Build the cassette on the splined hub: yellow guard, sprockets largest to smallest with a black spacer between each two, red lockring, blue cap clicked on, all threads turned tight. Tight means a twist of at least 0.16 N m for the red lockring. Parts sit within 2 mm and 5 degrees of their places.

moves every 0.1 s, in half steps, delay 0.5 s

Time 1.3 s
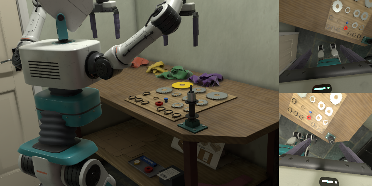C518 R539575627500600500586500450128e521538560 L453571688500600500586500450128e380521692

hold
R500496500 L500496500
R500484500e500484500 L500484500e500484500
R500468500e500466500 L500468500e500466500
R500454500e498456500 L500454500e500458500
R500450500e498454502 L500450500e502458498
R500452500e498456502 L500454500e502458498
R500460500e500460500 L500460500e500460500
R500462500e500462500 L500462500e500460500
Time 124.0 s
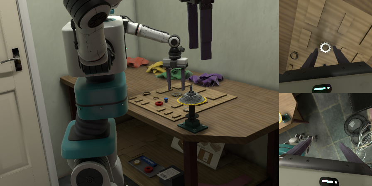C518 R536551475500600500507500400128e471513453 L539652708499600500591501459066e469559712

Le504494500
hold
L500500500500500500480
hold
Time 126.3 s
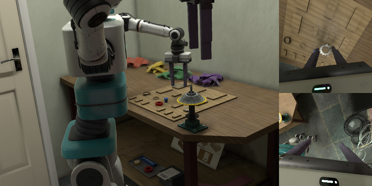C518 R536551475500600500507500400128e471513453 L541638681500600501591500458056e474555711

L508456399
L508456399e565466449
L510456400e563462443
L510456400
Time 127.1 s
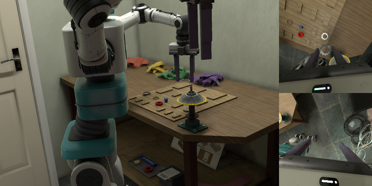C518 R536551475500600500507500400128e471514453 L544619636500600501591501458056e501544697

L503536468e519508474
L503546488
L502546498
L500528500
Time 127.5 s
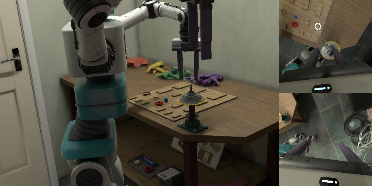C518 R536551475500600500507500400128e471514453 L546611614499600501591501458056e514538681

hold
hold
L500504500
L500508500
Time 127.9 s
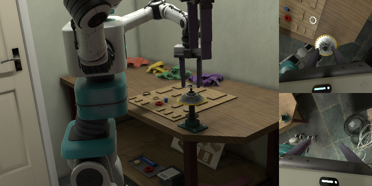C518 R536551475500600500507500400128e471513453 L547617605499600500591501459056e519540674

L500512500
L500514500
hold
L500502500500498500500
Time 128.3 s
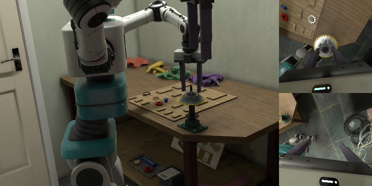C518 R536551475500600500507500400128e471514453 L547621605500600500591500458056e520542674

hold
hold
L500500500500500500510
hold
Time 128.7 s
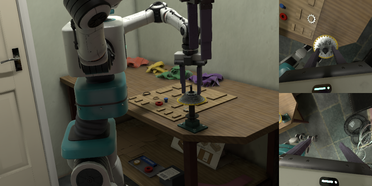C518 R536551475500600500507500400128e471514453 L547623605499600500591501458056e520543674

hold
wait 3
L500484500
L500456500
L499440506
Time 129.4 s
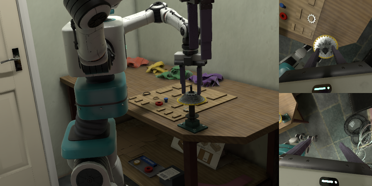C518 R536551475500600500507500400128e471514453 L547623605499600500591501459056e520543674

L492444519
L485460534
L477482551e466492544
L471502567500500500484e453498557
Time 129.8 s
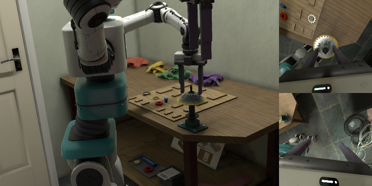C518 R536551475500600500507500400128e471514453 L547622605499600500591501459066e520542674

L464520582
L461530590
L461534592
L461536590
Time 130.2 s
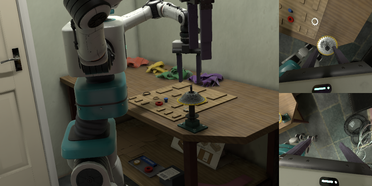C518 R536551475500600500507500400128e471514453 L545611608500600500591500459066e516538678

L461536588
L461538588
L461538590
L461536590
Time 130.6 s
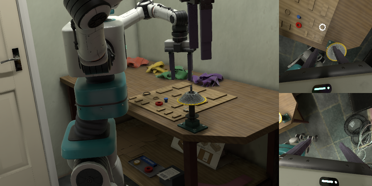C518 R536551475500600500507500400128e471514453 L538614626500600500591500459056e503541694

L461536590
L461536590
L459536589
L461536588
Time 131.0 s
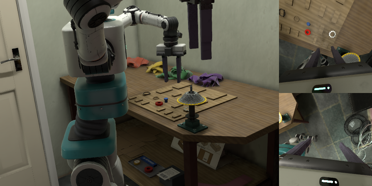C518 R536551475500600500507500400128e471514453 L529622646500600500591500459050e484549707

L461536590
L461536590e424522487
L461536590e430522487
L463536590e442514486
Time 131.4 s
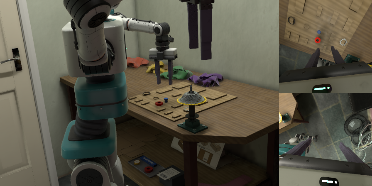C518 R536551475500600500507500400128e471514453 L522629664500600499591500459050e462557713

L461538590e446510485
L461536588e458510486
L464534586
L469530573
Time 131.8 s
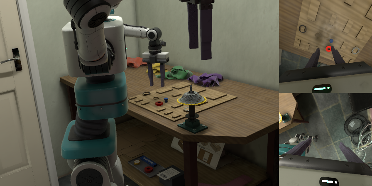C518 R536551475500600500507500400128e471514453 L512638687500600500591500459050e442561713

L476522557
L485514536
L493506515
hold
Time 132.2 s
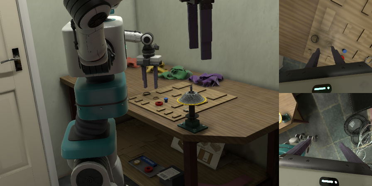C518 R536551475500600500507500400128e471514453 L504647707500600500591500459050e430564710

hold
hold
hold
L500514500
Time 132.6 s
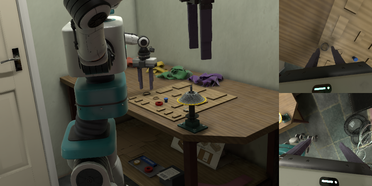C518 R536551475500600500507500400128e471514453 L498652720500600500591500459050e427564708

L500530500
L500532500
L502526500e504504502
L500516500
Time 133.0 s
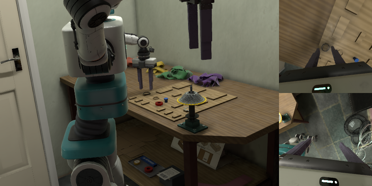C518 R536551475500600500507500400128e471514453 L498652720500600500591500459050e427564708

hold
hold
L500500500500502500480
hold
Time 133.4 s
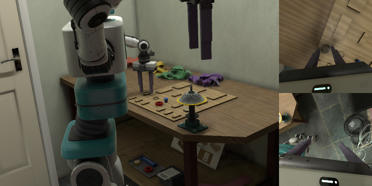C518 R536551475500600500507500400128e471514453 L498658720499600500591501459050e428564709

hold
hold
hold
hold
hold
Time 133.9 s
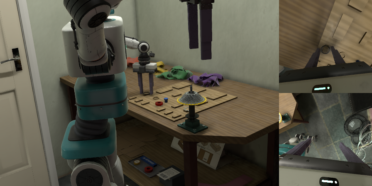C518 R536551475500600500507500400128e471514453 L498659720500600500591501459050e429565709

hold
L503470494
L508440483
L516440458
L529452433
L538460416e525502510
L539462408
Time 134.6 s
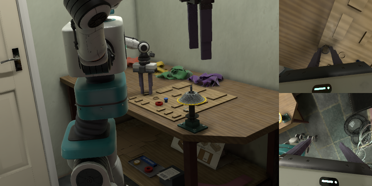C518 R536551475500600500507500400128e471514453 L498659720500600500591501458039e429564709

L539464408
L539466408
L541464405
L541464407
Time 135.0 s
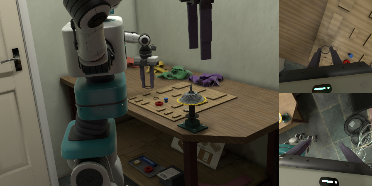C518 R536551475500600500507500400128e471514453 L502647711500600501591500459039e428564709

L541464407
L541464407
L539464408
L541464407e601462484
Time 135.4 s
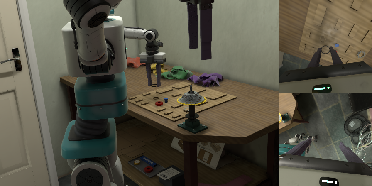C518 R536551475500600500507500400128e471513453 L511639691500600501591501458039e439562712

L541464407e604456474
L541464407e601462466
L541466407
L541466407
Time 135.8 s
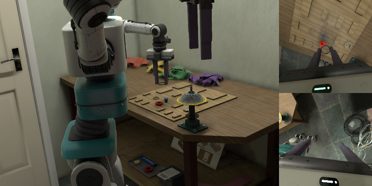C518 R536551475500600500507500400128e471513453 L519631670499600501591501458039e459557714

L541464407
L539464408
L539466408e575464426
L541470407
